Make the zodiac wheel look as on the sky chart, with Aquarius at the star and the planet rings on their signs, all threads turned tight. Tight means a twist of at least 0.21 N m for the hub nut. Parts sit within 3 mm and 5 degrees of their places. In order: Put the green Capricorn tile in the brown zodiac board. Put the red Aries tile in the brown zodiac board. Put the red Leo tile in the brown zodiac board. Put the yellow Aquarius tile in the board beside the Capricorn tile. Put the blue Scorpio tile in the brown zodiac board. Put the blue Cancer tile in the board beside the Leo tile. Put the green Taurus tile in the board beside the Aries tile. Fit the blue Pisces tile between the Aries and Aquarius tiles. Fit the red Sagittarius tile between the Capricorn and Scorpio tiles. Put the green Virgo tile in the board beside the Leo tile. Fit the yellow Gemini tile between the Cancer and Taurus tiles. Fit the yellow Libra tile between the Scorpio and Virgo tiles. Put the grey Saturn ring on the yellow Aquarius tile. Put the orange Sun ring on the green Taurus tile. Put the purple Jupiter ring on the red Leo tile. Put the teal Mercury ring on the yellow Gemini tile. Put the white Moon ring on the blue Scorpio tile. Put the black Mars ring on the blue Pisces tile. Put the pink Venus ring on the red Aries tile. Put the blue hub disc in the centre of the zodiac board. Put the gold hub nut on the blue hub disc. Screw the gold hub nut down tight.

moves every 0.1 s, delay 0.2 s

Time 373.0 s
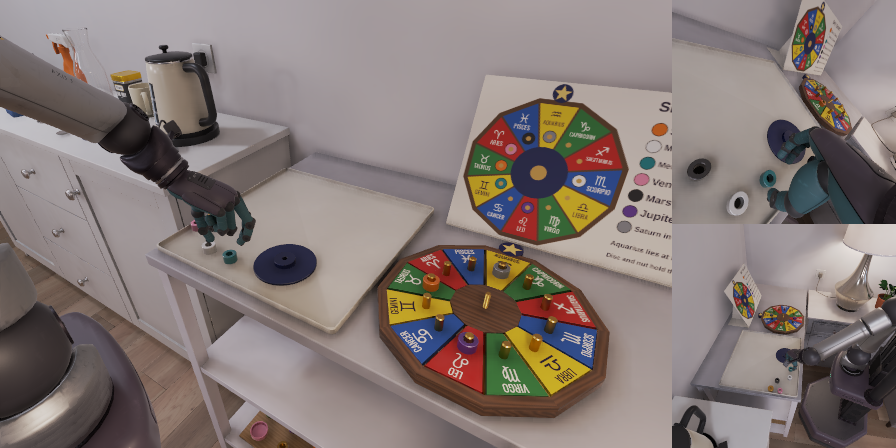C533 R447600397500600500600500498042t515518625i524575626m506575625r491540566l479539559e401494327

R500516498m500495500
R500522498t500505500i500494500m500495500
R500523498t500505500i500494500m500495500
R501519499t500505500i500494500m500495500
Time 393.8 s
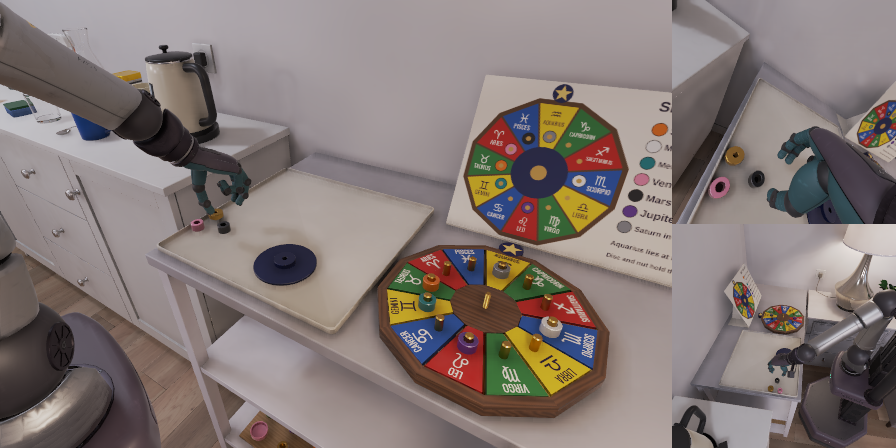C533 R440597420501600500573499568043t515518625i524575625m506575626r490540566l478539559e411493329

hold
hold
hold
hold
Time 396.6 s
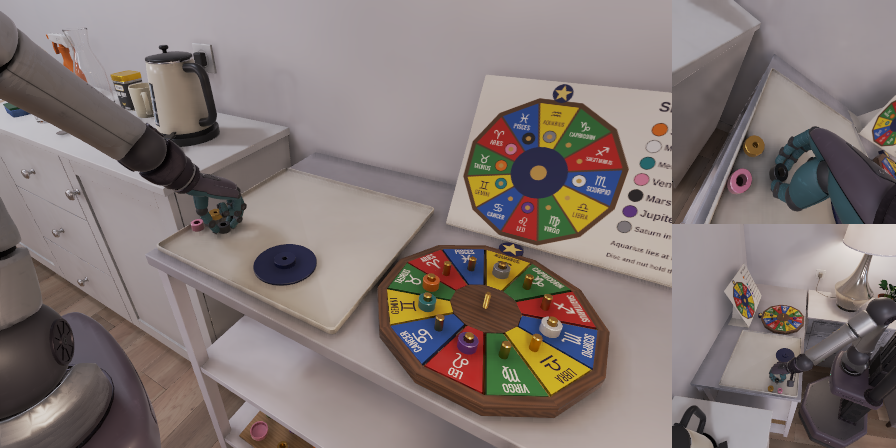C533 R438610421500600500573500569019t515529624i524564625m506563625r490540562l479540555e406496339

R512467495
R526461490
R545461484
R562468478
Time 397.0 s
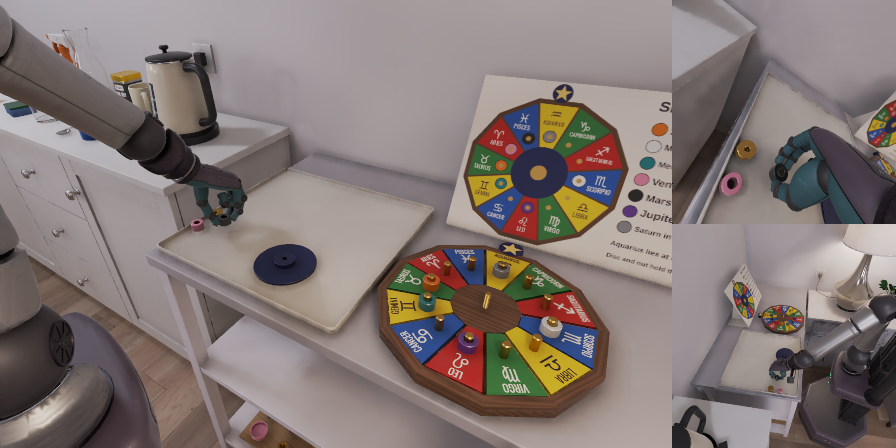C533 R440603420500600500573500569019t515529624i524564625m506563625r490541559l478541553e408494335

R573478474
R579488472500499500500
R581494471
R582497470
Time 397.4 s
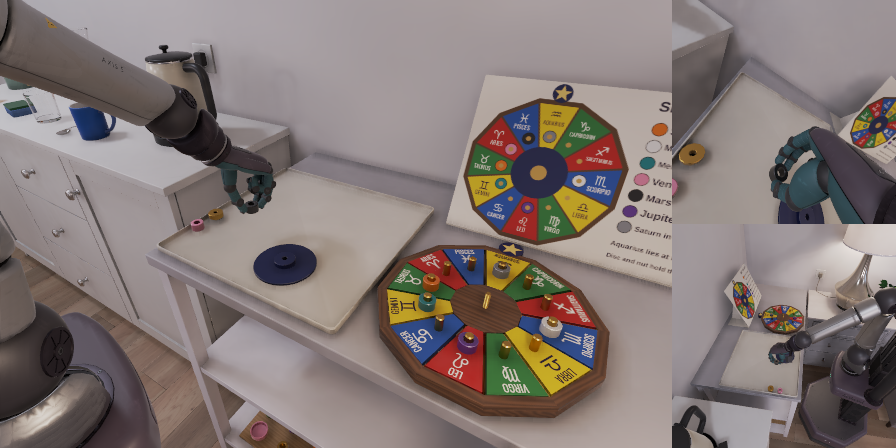C533 R459594414500600500573500569019t515529624i524564625m506563625r490541559l478541553e413492325

R583498470500500499500
R582499470
R583499471
R582499470
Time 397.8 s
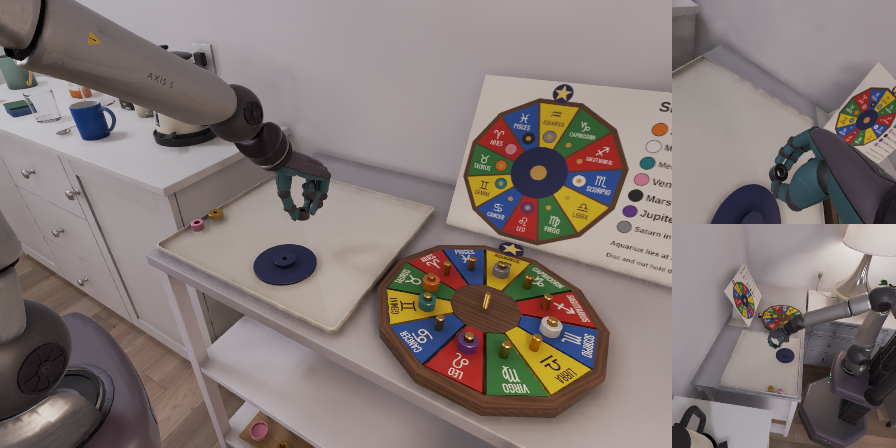C533 R488593404500600500572501569019t515529624i524564625m506563625r490541559l478541553e420493328

R582499470
R582499470
R582499470
R581500470
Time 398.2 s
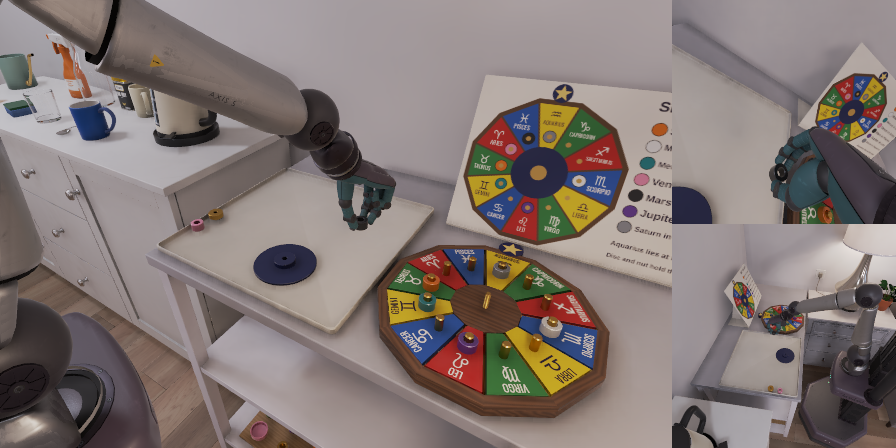C533 R511593396500600500572501569019t515529624i524564625m506563625r490541559l478541553e429495332

R581501470
R575503472
R565506476
R549509481
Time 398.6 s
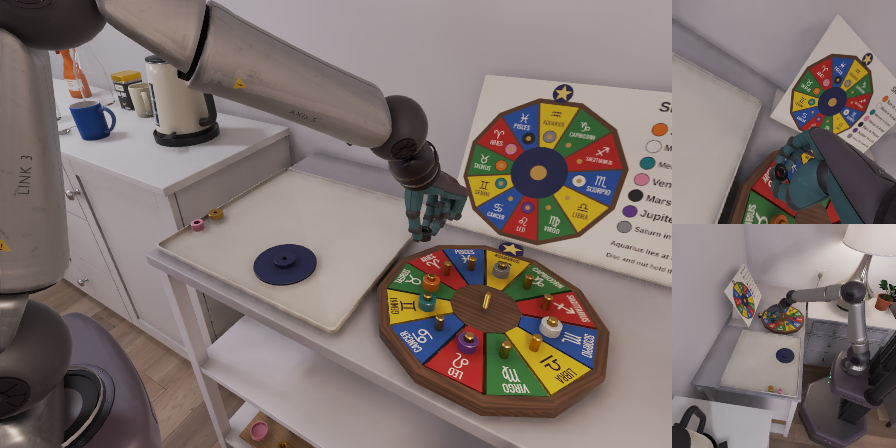C533 R540593385500600500572500569019t515529624i524564625m506563625r490541559l478541553e450502334

R531511488
R517511493
R507507497500500500500
hold
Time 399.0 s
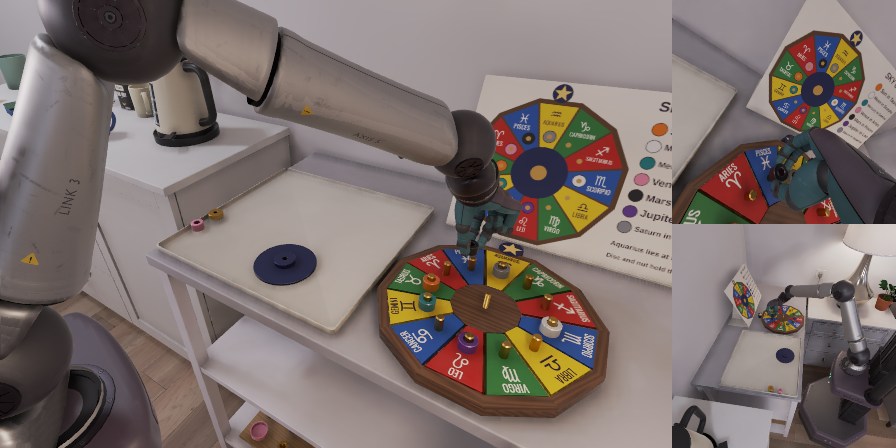C533 R553596381500600500572500569019t515529624i524564625m506563625r490541559l478541553e459506333

hold
hold
Rt501506499r500501499
hold
hold
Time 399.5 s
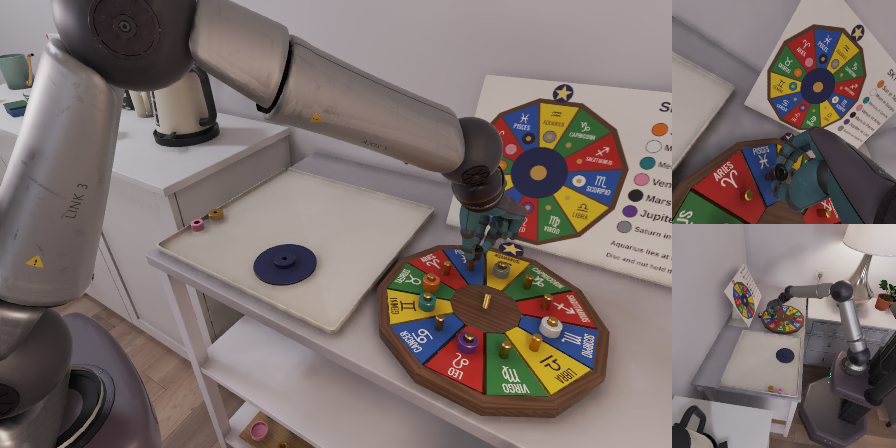C533 R554598380500600500572500569019t515529624i524564625m506563625r490541559l478541553e461508333

R498499500
Re498500504
hold
hold
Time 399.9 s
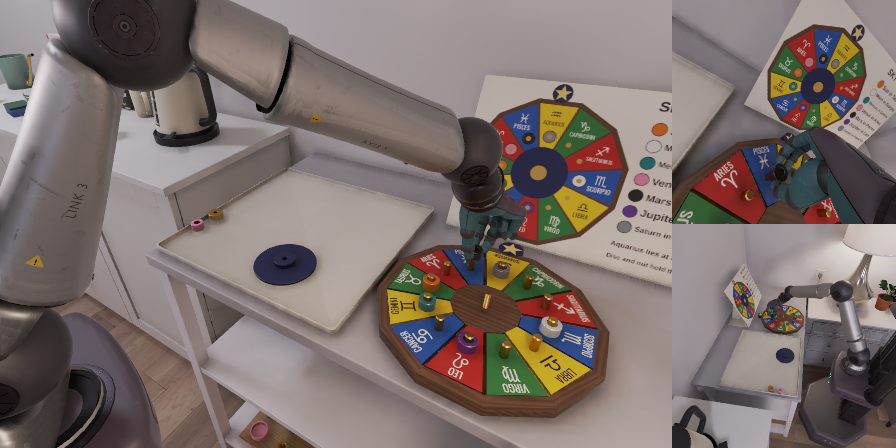C533 R554598380500600500572500569019t515529625i524563625m506563625r490542559l478541553e461508334

hold
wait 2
R500501500500500499500
R501502500
R500504500
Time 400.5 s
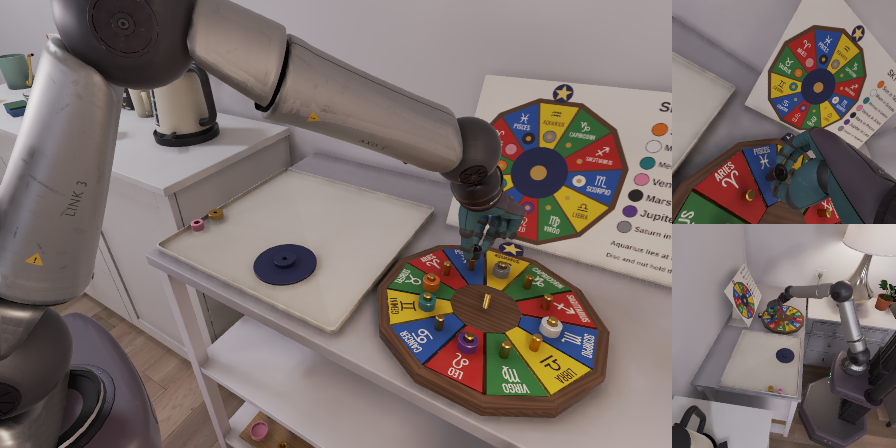C533 R554598380500600500572500569019t515529625i524563625m506563625r490542559l478541553e461508334

R500505499
R500506499
R500507499
R499507499
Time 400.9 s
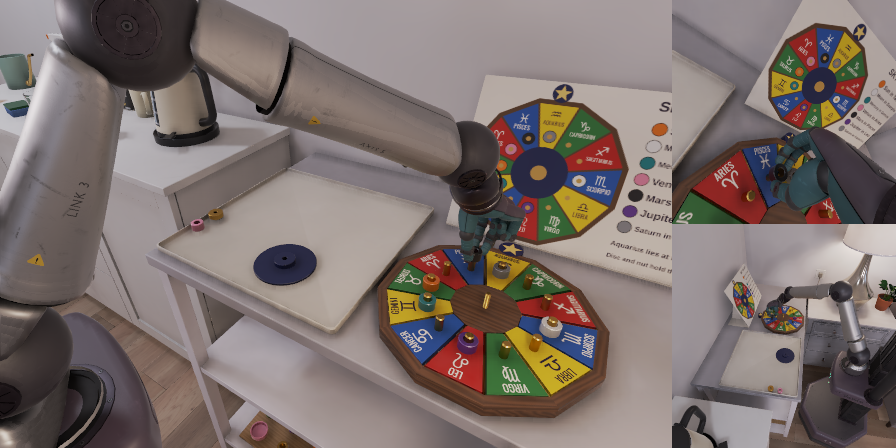C533 R554599381500600500572500569019t515529625i524563625m506563625r490542559l478541553e461508334

R499507499
R499507500
R500507500501500499500
R500507500
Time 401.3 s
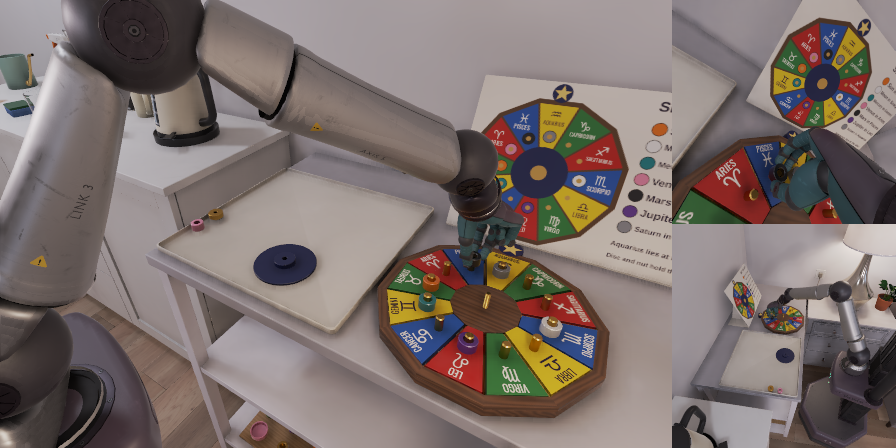C533 R554602380500600500572500569019t515529625i524563625m506563625r490542559l478541553e462509334

R499507499
R499506500500500500500
hold
hold
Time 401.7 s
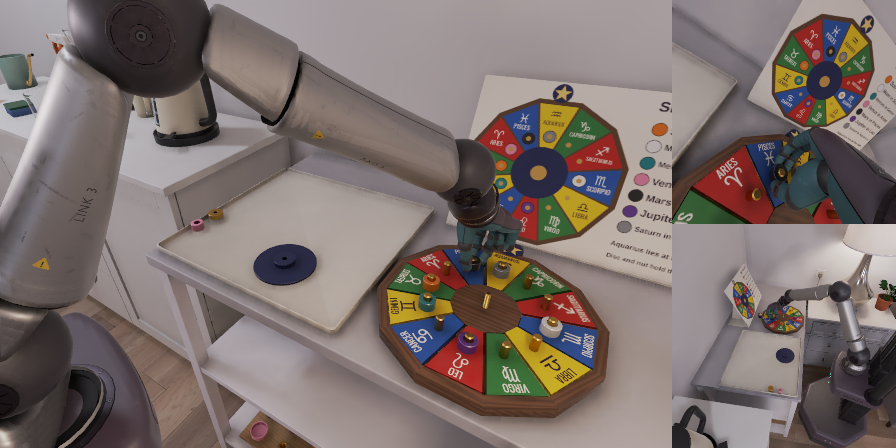C533 R554604381501600500572499569019t515529625i524563625m506563625r490542559l478541553e463509334

hold
R499500499
Rt500503500i499499500m500499500
R499499499t500499500i500501500m500501500
R499496499t500497500i500503500m500503500
R499491499t500495500i500504500m500504500
